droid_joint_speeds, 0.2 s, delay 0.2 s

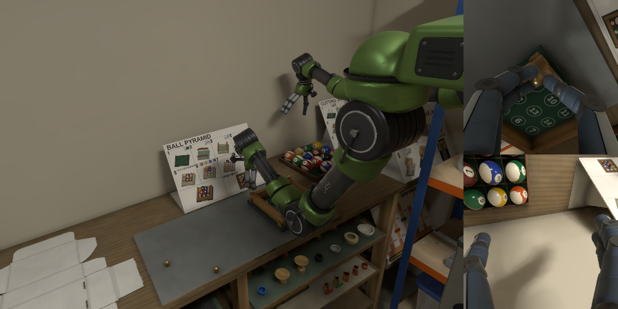R joints 0 72 37 -22 -96 -95, 831 -214 289, 16 31 -94, -11 95 30, 126, tips 0 -75 146, 12 74 147, -12 74 147. L joints 0 23 95 27 -88 142, 637 170 107, 1 0 -100, 71 -70 1, 7, tips 0 11 145, 12 -11 146, -12 -14 147. Torso joints 647. Base. Camera -251 716 741, 80 -42 -43, -49 -87 -8

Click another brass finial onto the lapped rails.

[0.00, 0.00, -0.01, 0.00, 0.00, 0.00, 0.00, 0.000, 0.000, 0.000, 0.000, 0.000, 0.000, 0.000, 0.000, 0.000, 0.00, 0.00, 0.00, 0.00, 0.00, 0.00, 1.00, 0.000, 0.000, 0.000, 0.000, -0.005, 0.000, 0.000, 0.000, 0.000, 0.000, 0.000, 0.000, 0.00]
